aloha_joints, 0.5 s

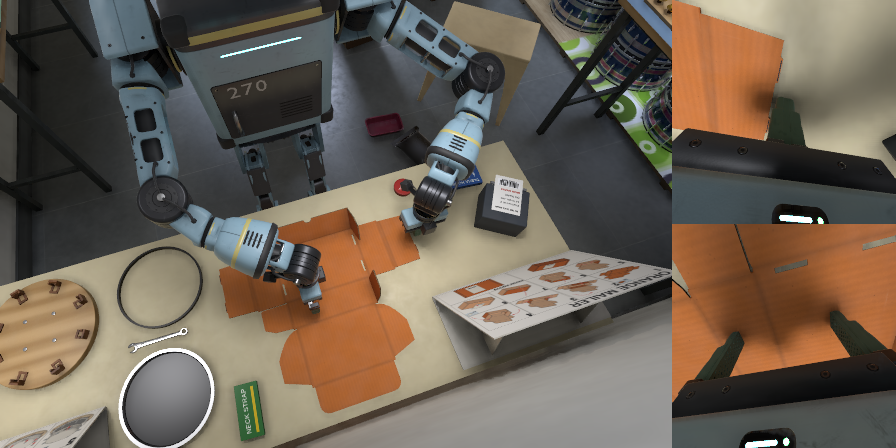R joints 81 10 -97 64 79 -74 -32, 508 -50 855, 0 0 -100, -100 1 0, 110. L joints 72 49 -85 95 71 -76 47, 447 283 861, 1 0 -100, 1 100 0, 0. Torso joints 514. Base. Camera 787 -59 1873, -39 12 -91, 32 95 -1
[1.251, 0.852, -1.482, 1.652, 1.234, -1.327, 0.818, 0.00, 1.421, 0.172, -1.701, 1.118, 1.378, -1.286, -0.563, 1.00, 0.514, 0.000, 0.000, 0.000]

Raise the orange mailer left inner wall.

[1.243, 0.819, -1.484, 1.637, 1.216, -1.324, 0.835, 0.00, 1.406, 0.170, -1.712, 1.113, 1.360, -1.260, -0.560, 1.00, 0.512, 0.000, 0.000, 0.000]
